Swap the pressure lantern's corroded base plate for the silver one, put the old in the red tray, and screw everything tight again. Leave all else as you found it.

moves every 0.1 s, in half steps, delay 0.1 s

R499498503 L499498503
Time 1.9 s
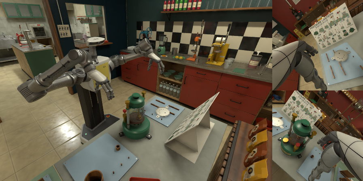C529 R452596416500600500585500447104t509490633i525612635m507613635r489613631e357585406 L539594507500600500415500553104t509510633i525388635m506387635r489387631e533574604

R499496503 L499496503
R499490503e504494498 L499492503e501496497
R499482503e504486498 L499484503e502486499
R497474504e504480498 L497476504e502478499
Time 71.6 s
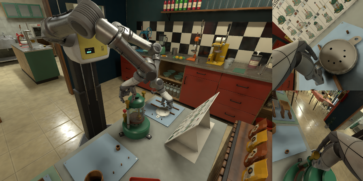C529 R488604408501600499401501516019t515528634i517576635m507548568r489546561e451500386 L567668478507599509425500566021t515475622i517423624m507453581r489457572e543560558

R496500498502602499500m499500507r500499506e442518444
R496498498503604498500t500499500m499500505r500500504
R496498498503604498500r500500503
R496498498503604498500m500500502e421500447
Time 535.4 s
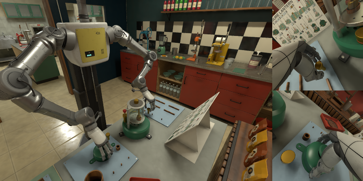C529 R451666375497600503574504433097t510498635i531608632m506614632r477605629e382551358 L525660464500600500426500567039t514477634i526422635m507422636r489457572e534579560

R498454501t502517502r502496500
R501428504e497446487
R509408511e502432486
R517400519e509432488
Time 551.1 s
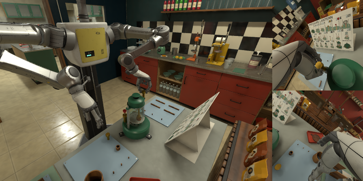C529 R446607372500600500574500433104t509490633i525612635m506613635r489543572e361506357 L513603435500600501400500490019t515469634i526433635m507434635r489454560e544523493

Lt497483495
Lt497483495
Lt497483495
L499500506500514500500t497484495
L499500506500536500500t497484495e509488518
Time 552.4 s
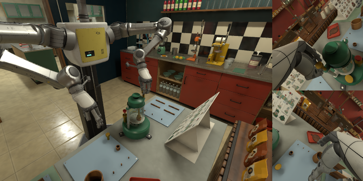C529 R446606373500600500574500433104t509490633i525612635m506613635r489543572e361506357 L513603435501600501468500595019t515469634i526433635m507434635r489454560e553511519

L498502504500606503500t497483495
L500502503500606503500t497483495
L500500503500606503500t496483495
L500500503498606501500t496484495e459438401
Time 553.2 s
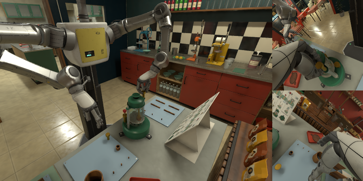C529 R446606372500600500574500433104t509490633i525612635m506613635r489543572e361506357 L512603435500600498596501528020t515470634i526434635m507435635r489454560e544491502

L500500503502606499500t496483495i499505498e489568440
L500500503503604498500t496482495
L500502503503604498500t496483495
L498500504502606499500t496483496
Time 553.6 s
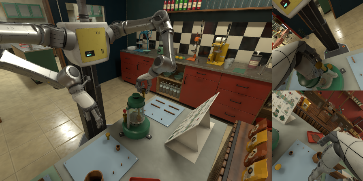C529 R446606372500600500574500433104t509490633i525612635m506613635r489543572e361506357 L512603435500600499587499451020t515469634i526433635m507434635r489454560e541501490

L498500504502606499500t496483496i499506499
L500500503502606499500t496483495
L500500503502606499500t496483495e444482440
L498502504500606497500t496483495
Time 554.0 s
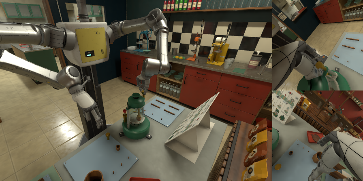C529 R446607372500600500574500433104t509490633i525612635m506613635r489543572e361506357 L512603435499600499526499403019t515469634i526433635m507434635r489454560e531501476

L498500504500606497500t496483495
L500500503500606497500t496483495
L501502504500606497500t496483495e460462478
L500500503502606499500t496483495
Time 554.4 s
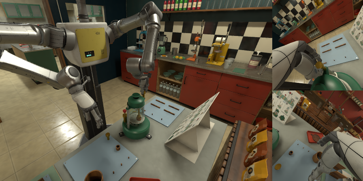C529 R446607372500600500574500433104t509490633i525612635m506613635r489543572e361506357 L513603436500600499440499420019t515469634i526433635m507434635r489454560e520490468

L498500504502578499500t496483495
L498500504502534499500t496483495
L498500504500508500500t496483495
Lt496483495
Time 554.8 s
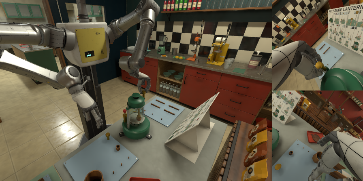C529 R446607372500600500574500433104t509490633i525612635m506613635r489543572e361506357 L513603436500600500416500445020t515469634i526433635m507434635r489454560e517486467

Rt500502501m500499500 L498500504t496484495
R501508512t501506501i500497500m500496500 L498502504500496500500t498492498i499503499m500504498
R506524524t501510501i500494500m500492500 L497502502500486500500t500501500i500499500m500501500
R511544537t502510500i500491500m500490500 L498500501500468500500m500499500
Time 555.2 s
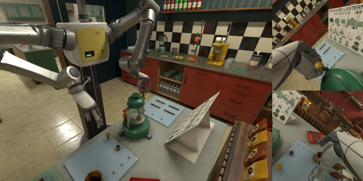C529 R446608374500600500574500433101t509493634i525608636m506611635r489543572e362507357 L513603436500600500418500443020t515469634i526433636m507433635r489454560e517486467

R513564550t501507500i501493499m500489500 L498500501500450500500t500501500
R518576559i501493499m500489500e570578486 L498500501500428500500t500501500i500499500m500500499
R518580562t500502498i500492499m501489500e576580494 L500500503500408500500t500502500m500499500
R517580565t501506500i500490500m501489500 L501500502498400501500t499505500i500495500m500495500r500501501
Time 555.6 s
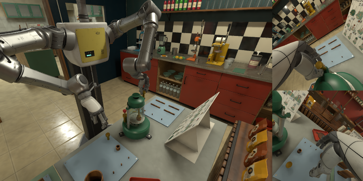C529 R450623384500600500574500433080t511502634i526598635m506597635r489543572e373520354 L512603435500600500451500413024t515471634i526430636m507431635r489454560e520491467

R519580564t501509500i500490500m500489500 L501500502498398501500t499503500i499494500m500493500r500502505e537542522
R516582553t502510500i500489500m500489500 L501500504498396501500t500501500m499494500r500502508
R508580537t502511500i500489500m500490500e539576518 L501498504498396501500i500499500m500498500r500502508
R503568520t502511500i500495500m500495500e524556514 L501498504498396501500r500501506
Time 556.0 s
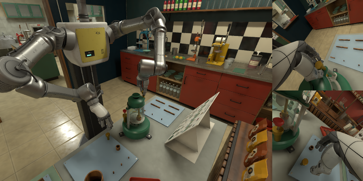C529 R454641396500600500574500433056t512512634i526585635m507583635r489543572e387540356 L512604435501600500527500404034t514474634i525425636m507424635r489456566e528499472

R500548510t502510500i500496500m500497500e513536510 L501498504498398501500m500501500
R498526504t500501500m500498500r500500499 L501498504498398501500r500500502
R498510501t500505499i500494499m500495499r500500497 L501498504498396501500e550506578
R500500503t500501500i500498500m500499500r501500500 L501498504497396502500
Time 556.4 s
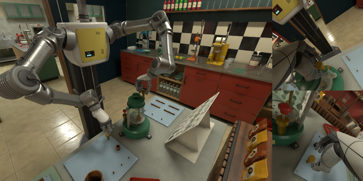C529 R454651398500600500574500433043t514520634i526580635m507578635r489543571e391549358 L512603435501600501587499451032t515474634i526426636m507425635r489457571e538503485

Ri500500501 L502498506497396502500
Rt500507499i500498500m500498499r500500499 L502498506497396502500e534488587
Rt500500501i500500501m500501500r499500500 L499498506498396501500
Rt500500501i500501500 L498496504497396500500
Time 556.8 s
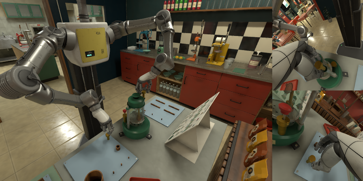C529 R454651398500600500574500433035t514525633i526577635m507576634r489543570e391549358 L513604436500600501596500528032t515474634i526426636m507425635r489457571e547500503

Ri500502500r500500501 L497496502497398500500
Rt500499500 L497496502497396500500
L497496502497396500500
L498498504497396500500
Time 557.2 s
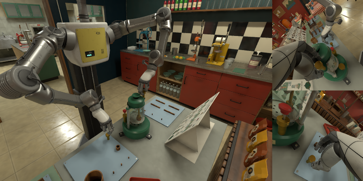C529 R454651398500600500574500433039t514523634i526578635m507578635r489543571e391549358 L513604436499600501548499588032t515474634i526426636m507425635r489457571e549496516

L498496501496396498500
L498496501498396497500e506536485
L497498502500398497500
L496500505500398497500
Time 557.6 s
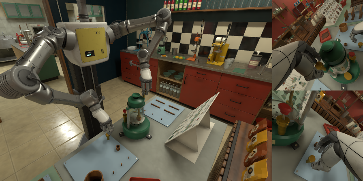C529 R454651398500600500574500433039t514523634i526578635m507578635r489543571e391549358 L513603435498600500471499596032t515474634i526426636m507425635r489457571e550497516

L495498504500396497500e477530414
L497498502502396496500
L496496501502398496500e461518404
L494496502502426496500
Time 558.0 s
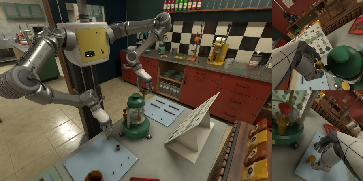C529 R454651398500600500575500433039t514523634i526578635m507578635r489543571e391550358 L513604436498600499412498547032t515474634i526426636m507425635r489457571e547504501

L497496502502468496500
hold
hold
L498498504i500502500
